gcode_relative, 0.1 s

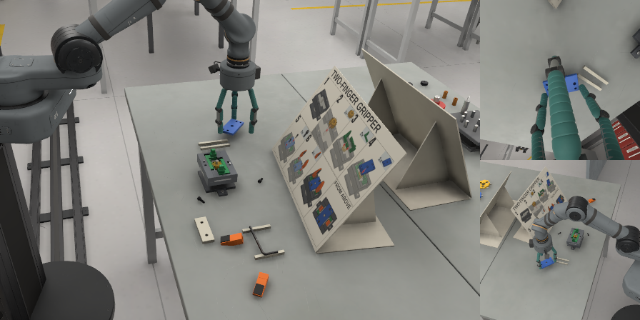R 605 201 35, 1 0 -100, 8 -100 0, 91. Base. Camera 571 -1046 777, 4 82 -57, 100 -1 6

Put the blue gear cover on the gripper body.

G91 G1 X-2.9 Y-17.5 Z12.7 A0.0 B0.1 C-3.5 S82.4
